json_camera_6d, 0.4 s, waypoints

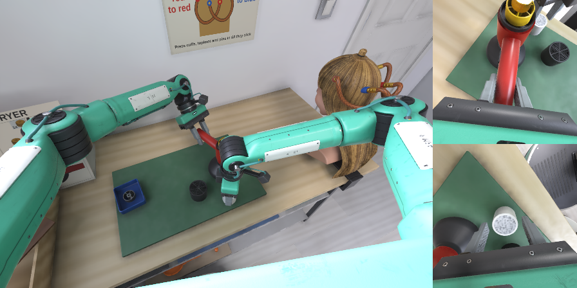R 45 161 664, 0 66 75, -15 75 -65, 64. L -46 -19 754, 42 84 36, -69 55 -48, 31. Base. Head -9 49. Camera 668, 0 -65 -76
{"right": {"position": [0.045, 0.161, 0.664], "rotation": [0.988, 0.115, -0.104, -0.155, 0.746, -0.648], "gripper": 0.064}, "left": {"position": [-0.046, -0.019, 0.754], "rotation": [0.594, 0.049, -0.803, -0.688, 0.547, -0.476], "gripper": 0.031}, "base": [0.000, 0.000, 0.000], "head": [-0.151, 0.859]}

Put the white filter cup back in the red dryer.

{"right": {"position": [0.044, 0.171, 0.676], "rotation": [0.988, 0.121, -0.096, -0.155, 0.750, -0.644], "gripper": 0.054}, "left": {"position": [-0.046, -0.020, 0.754], "rotation": [0.594, 0.047, -0.803, -0.688, 0.547, -0.477], "gripper": 0.000}, "base": [0.000, 0.000, 0.000], "head": [-0.151, 0.859]}
